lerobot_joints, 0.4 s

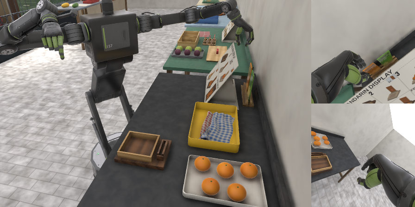R joints 112 90 -71 134 -106 85 -128, 389 -360 413, 32 -5 -95, 93 -17 32, 15, tips 15 26 124, 15 68 125, 7 43 75, -10 40 66, -22 39 59. L joints 102 78 -85 77 68 -77 34, 495 599 318, -1 0 -100, -81 -59 1, 26, tips 15 -27 124, 21 -67 125, 4 -68 126, -12 -68 122, -28 -70 109. Torso joints 447. Base. Camera 1338 -525 711, -73 46 -51, 54 84 -2
{"right_j1.pos": 111.9, "right_j2.pos": 89.9, "right_j3.pos": -71.4, "right_j4.pos": 134.0, "right_j5.pos": -106.3, "right_j6.pos": 85.4, "right_j7.pos": -128.1, "right_grip.pos": 16, "right_thumb_x.pos": 15.0, "right_thumb_y.pos": 25.9, "right_thumb_z.pos": 124.3, "right_index_x.pos": 15.4, "right_index_y.pos": 68.4, "right_index_z.pos": 125.4, "right_middle_x.pos": 6.6, "right_middle_y.pos": 43.2, "right_middle_z.pos": 74.5, "right_ring_x.pos": -9.6, "right_ring_y.pos": 40.0, "right_ring_z.pos": 66.2, "right_little_x.pos": -21.6, "right_little_y.pos": 38.9, "right_little_z.pos": 59.4, "left_j1.pos": 102.5, "left_j2.pos": 77.9, "left_j3.pos": -84.5, "left_j4.pos": 77.3, "left_j5.pos": 67.7, "left_j6.pos": -77.5, "left_j7.pos": 34.4, "left_grip.pos": 27, "left_thumb_x.pos": 14.9, "left_thumb_y.pos": -26.6, "left_thumb_z.pos": 124.5, "left_index_x.pos": 20.9, "left_index_y.pos": -66.8, "left_index_z.pos": 125.2, "left_middle_x.pos": 4.1, "left_middle_y.pos": -67.6, "left_middle_z.pos": 125.8, "left_ring_x.pos": -12.2, "left_ring_y.pos": -68.2, "left_ring_z.pos": 121.7, "left_little_x.pos": -27.6, "left_little_y.pos": -70.2, "left_little_z.pos": 109.3, "t1.pos": 446.9, "forward.pos": 0.0, "left.pos": 0.0, "turn_left.pos": 0.0}

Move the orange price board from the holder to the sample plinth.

{"right_j1.pos": 111.9, "right_j2.pos": 89.9, "right_j3.pos": -71.4, "right_j4.pos": 134.0, "right_j5.pos": -106.3, "right_j6.pos": 85.4, "right_j7.pos": -128.1, "right_grip.pos": 15, "right_thumb_x.pos": 15.0, "right_thumb_y.pos": 25.8, "right_thumb_z.pos": 124.3, "right_index_x.pos": 15.0, "right_index_y.pos": 67.7, "right_index_z.pos": 125.5, "right_middle_x.pos": 6.5, "right_middle_y.pos": 43.3, "right_middle_z.pos": 74.7, "right_ring_x.pos": -9.7, "right_ring_y.pos": 40.1, "right_ring_z.pos": 66.3, "right_little_x.pos": -21.4, "right_little_y.pos": 38.8, "right_little_z.pos": 59.4, "left_j1.pos": 95.5, "left_j2.pos": 74.5, "left_j3.pos": -85.9, "left_j4.pos": 65.0, "left_j5.pos": 69.6, "left_j6.pos": -66.7, "left_j7.pos": 29.1, "left_grip.pos": 26, "left_thumb_x.pos": 15.0, "left_thumb_y.pos": -26.6, "left_thumb_z.pos": 124.5, "left_index_x.pos": 20.9, "left_index_y.pos": -66.9, "left_index_z.pos": 125.2, "left_middle_x.pos": 3.9, "left_middle_y.pos": -67.1, "left_middle_z.pos": 126.0, "left_ring_x.pos": -12.2, "left_ring_y.pos": -68.1, "left_ring_z.pos": 121.7, "left_little_x.pos": -27.5, "left_little_y.pos": -70.3, "left_little_z.pos": 109.2, "t1.pos": 446.9, "forward.pos": 0.0, "left.pos": 0.2, "turn_left.pos": 0.0}
